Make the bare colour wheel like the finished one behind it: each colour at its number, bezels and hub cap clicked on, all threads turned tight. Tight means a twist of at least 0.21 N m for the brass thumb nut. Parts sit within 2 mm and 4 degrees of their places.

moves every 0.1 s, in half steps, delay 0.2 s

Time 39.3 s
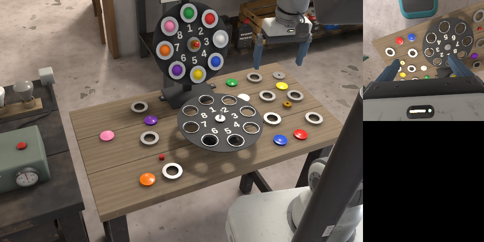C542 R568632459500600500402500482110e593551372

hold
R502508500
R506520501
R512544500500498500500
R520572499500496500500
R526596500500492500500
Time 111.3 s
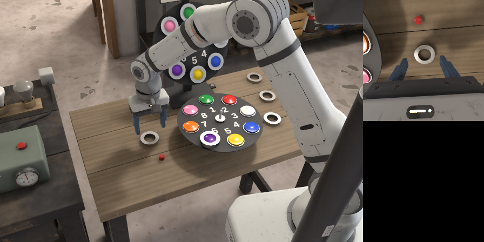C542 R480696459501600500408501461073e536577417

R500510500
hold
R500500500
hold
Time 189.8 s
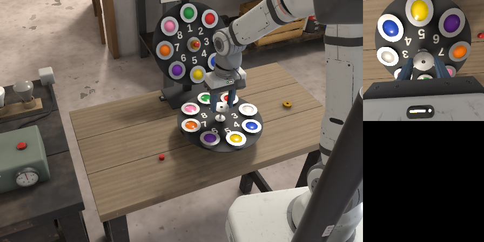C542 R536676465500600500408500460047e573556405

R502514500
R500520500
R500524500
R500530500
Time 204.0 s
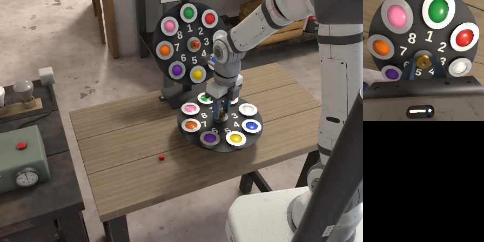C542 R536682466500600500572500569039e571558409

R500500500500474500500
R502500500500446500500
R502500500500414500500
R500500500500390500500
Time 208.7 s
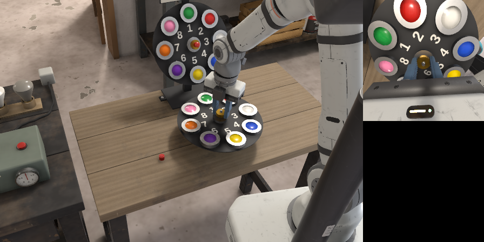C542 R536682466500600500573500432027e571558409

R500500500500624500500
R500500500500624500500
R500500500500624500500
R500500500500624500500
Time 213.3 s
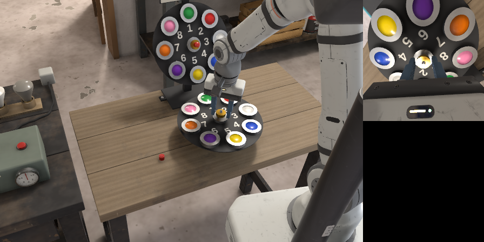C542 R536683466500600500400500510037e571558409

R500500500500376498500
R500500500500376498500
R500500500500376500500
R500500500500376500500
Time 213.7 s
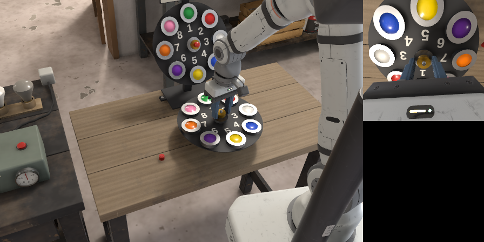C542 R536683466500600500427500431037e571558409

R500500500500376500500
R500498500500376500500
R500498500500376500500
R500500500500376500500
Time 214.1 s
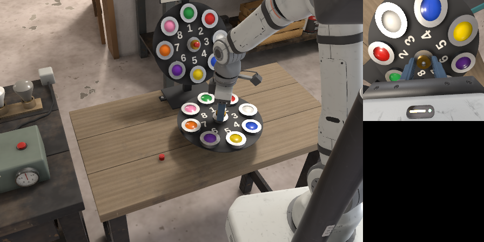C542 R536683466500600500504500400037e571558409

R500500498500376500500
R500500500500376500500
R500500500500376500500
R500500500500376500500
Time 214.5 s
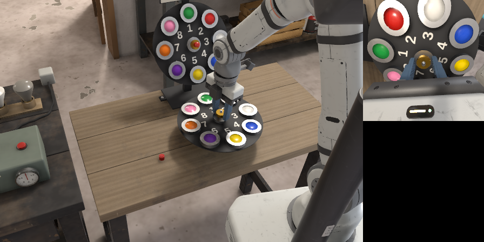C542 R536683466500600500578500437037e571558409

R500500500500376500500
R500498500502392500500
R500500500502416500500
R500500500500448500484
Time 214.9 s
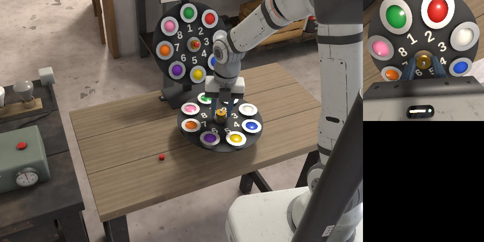C542 R536683466500600500599500514037e571558409

R500500500500476500500
hold
R500500498500500500500
hold
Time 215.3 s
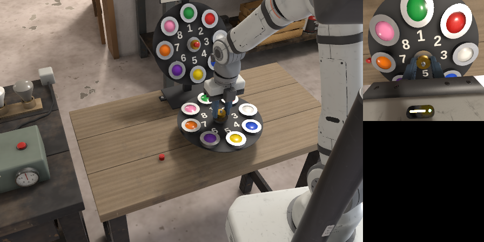C542 R536683466500600500593500537029e571558409

hold
hold
R502500498500500500490
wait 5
R502500498500520500500
R502500498500546500500
R502500498500580500500
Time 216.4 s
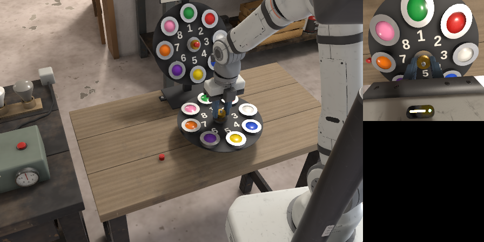C542 R536683466500600500593500536029e571558409

R502500498500606500500
R500500498500622500500
R500500498500624500500
R500500500500626502500
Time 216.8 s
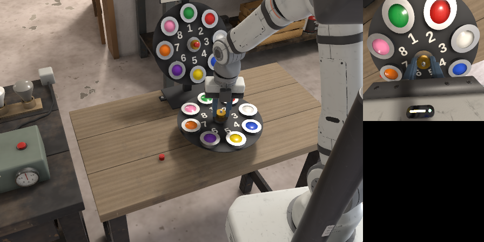C542 R536683466500600500598500480029e571558409

R500500500500626502500
R500500500500626502500
R500500500500624500500
R500500500500624500500
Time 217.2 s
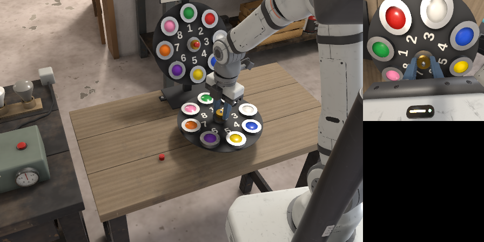C542 R536683466500600500549500413029e571558409

R500500500500624500500
R500500500500624500500
R500500502500624500500
R500500502502624500500
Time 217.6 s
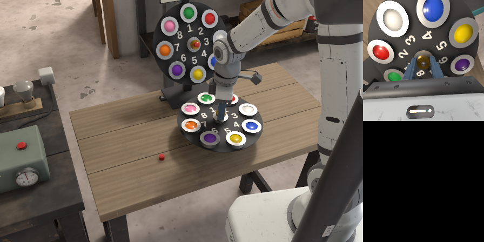C542 R536683465500600500466500406029e571558409

R500500502502624500500
R500500502500624500500
R500500502500624500500
R500500502500624500500
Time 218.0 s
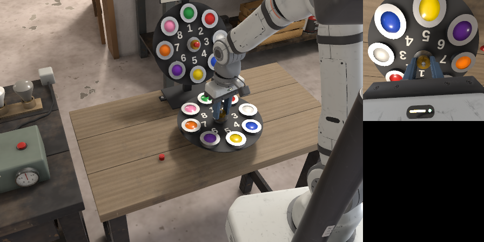C542 R536683465500600500407500463029e571558409

R502500502500618500500
R502500502500592500500
R502500502500564500500
R502500502500546500500
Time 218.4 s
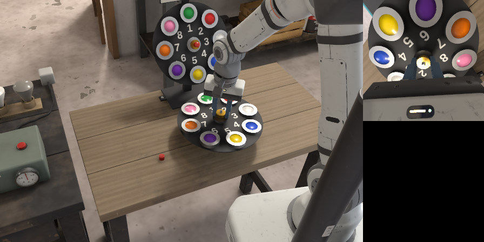C542 R536683465500600500410500543029e571558409

R502500502500540500500
R502500502500540500500
R502500502500546500500
R502500502500572500500
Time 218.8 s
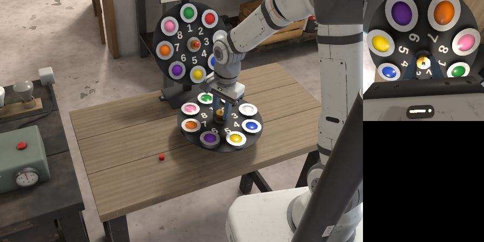C542 R536683465500600500428500570029e571558409

R502500502500602500500
R502500502500620500500
R502500500500622500500
R502500500500622500500
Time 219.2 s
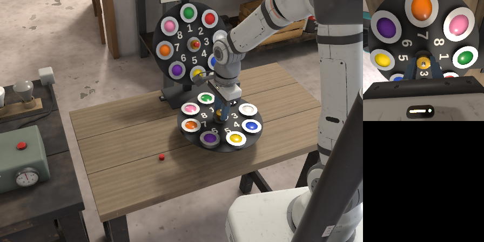C542 R535683465500600500476500597029e571558409

R502500500500618500500
R502500500500598500500
R502500500500570500500
R502500500500538500500
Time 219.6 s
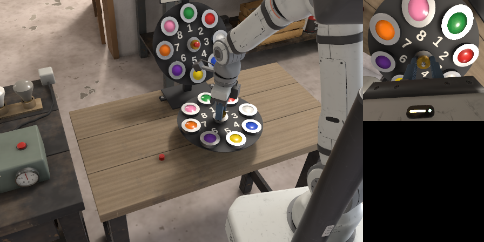C542 R536683466500600500555500584029e571558409

hold
hold
hold
R502500500500498500510
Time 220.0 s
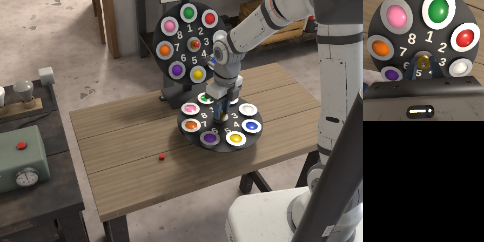C542 R536683466500600500573500568029e571558409

R502500500500498500508
hold
hold
R500498498500488500500
R500498498500470500500
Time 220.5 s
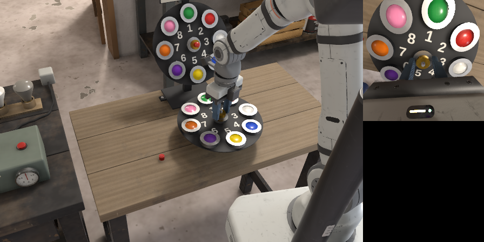C542 R536683466500600500573500569037e571558409

R500500500500440500500
R500500500500408500500
R500500500500386500500
R500498500500378500500
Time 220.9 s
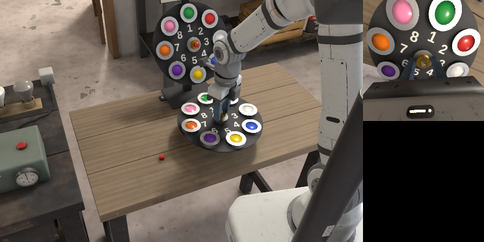C542 R536683466500600500551500586037e571558409

R500500500500376500500
R500500500500376500500
R500500500500376500500
R500500500500376500500
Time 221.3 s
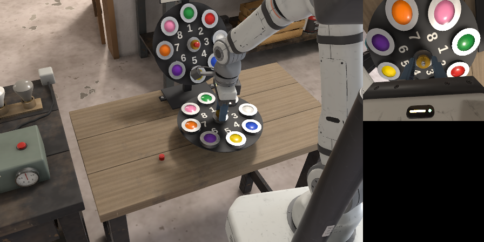C542 R536683466500600500470500595037e571558409

R500500500500376500500
R500500500500376500500
R500500500500376500500
R500500500500376500500
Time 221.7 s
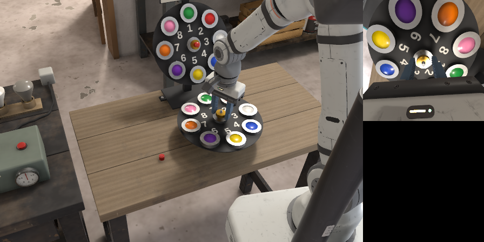C542 R536683466500600500408500540037e571558409

R500500500500376500500
R500498500502376500500
R500498500502376500500
R500500500500376498500
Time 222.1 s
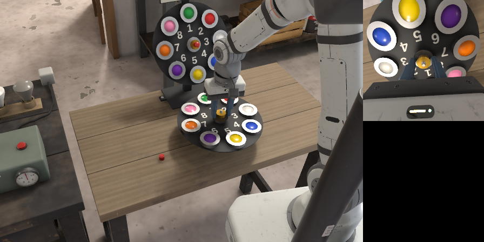C542 R536683466500600500409499458037e571558409

R500500500500376498500
R500500500500376500500
R500498498500376500500
R500500498500376500500
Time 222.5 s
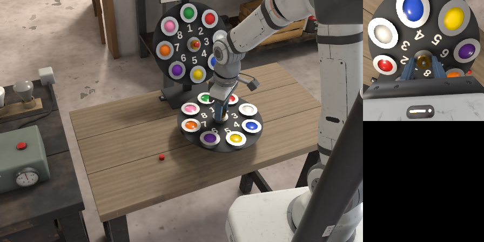C542 R536683466500600500472500404037e571558409

R500500500500376500500
R502500500500376500500
R500500500500376500500
R500500500500376500500
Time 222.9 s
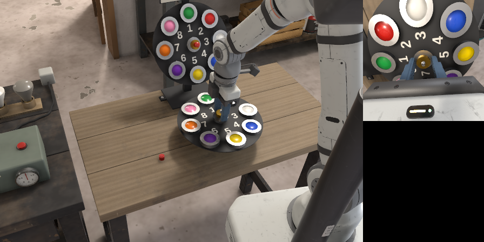C542 R536683466500600500554500416037e571558409

R500500500500378500500
R500500500500378500500
R500500500500392500500
R500500500500416500500
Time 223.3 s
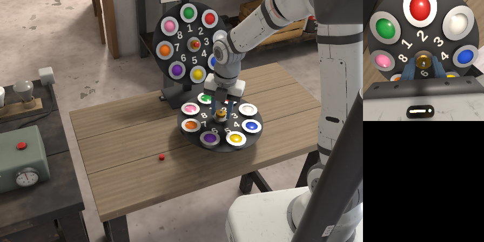C542 R536683466500600500599500485037e571558410

R500498500500448500484
R500498500500476500500
hold
hold
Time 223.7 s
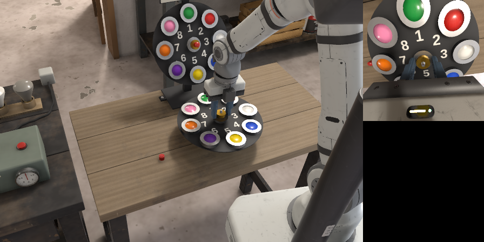C542 R536683466500600500593500536037e571558409

R502500500500500500500
hold
R502500500500500500493
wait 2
R502500500500520500500
R502500500500546500500
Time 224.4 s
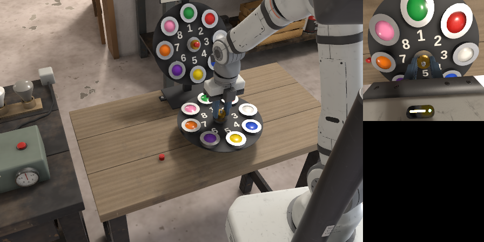C542 R536683466500600500593500537027e571558409

R502500500500580500500
R502500500500606500500
R500500500500622500500
R500500500500626500500
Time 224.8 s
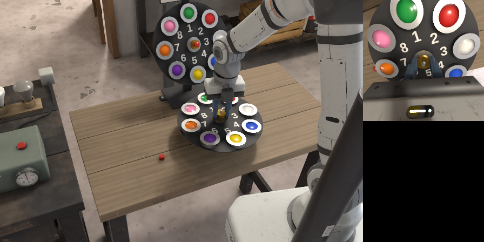C542 R536683466500600500600500501027e571558409

R500500500500626500500
R500500500500624500500
R500500500500624500500
R500500500500624500500
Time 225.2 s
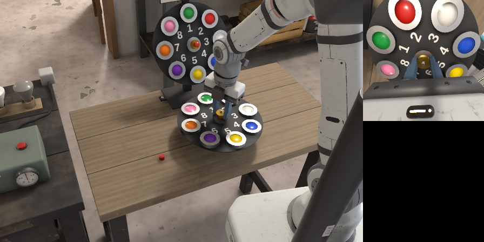C542 R536683466500600500566500425027e571558409

R500500500500624500500
R500500500500618500500
R500500500500592500500
R500500500500564500500
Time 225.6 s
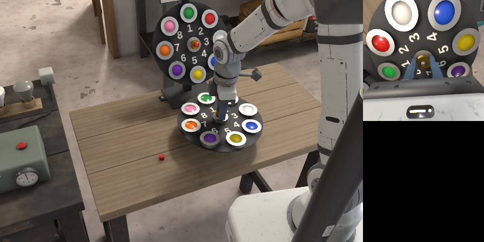C542 R536683465500600500487500401027e571558409

R500500500500546500500
R500500500500542500500
R500500500500540500500
R500500500500546500500
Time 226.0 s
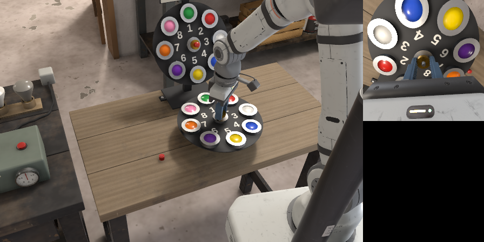C542 R536683465500600500446500416027e571558409

R500500500500572500500
R500500500500602500500
R500500500500620500500
R500500500500624500500
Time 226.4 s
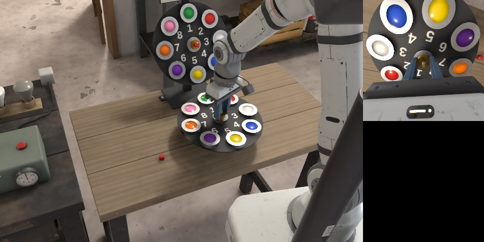C542 R536683465500600500416500445027e571558409

R500500502500624500500
R502500502500624500500
R502500502500624500500
R502500500500624500500
